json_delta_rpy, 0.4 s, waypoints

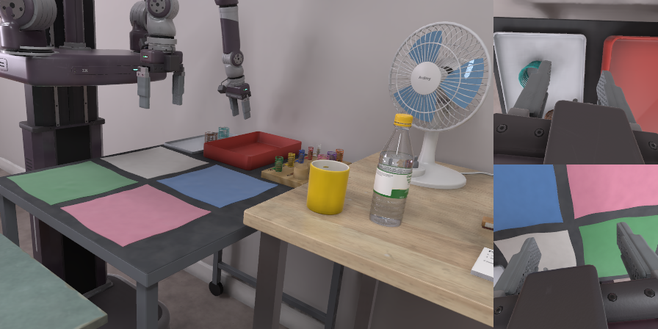R 350 -12 245, 0 0 -100, 0 -100 0, 94. L 125 586 114, 5 26 -96, 99 -16 1, 58. Base. Camera 1158 -701 421, -58 76 -30, 78 62 7

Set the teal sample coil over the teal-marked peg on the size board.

{"right": {"position": {"x": -0.7, "y": -0.6, "z": 0.4}, "rotation": {"roll": 0.1, "pitch": -0.1, "yaw": 0.0}}, "left": {"position": {"x": -64.4, "y": -23.2, "z": -15.9}, "rotation": {"roll": -0.1, "pitch": 0.3, "yaw": 9.0}}, "base": {"forward": 0.1, "left": -0.1, "turn_left": 0.0}}
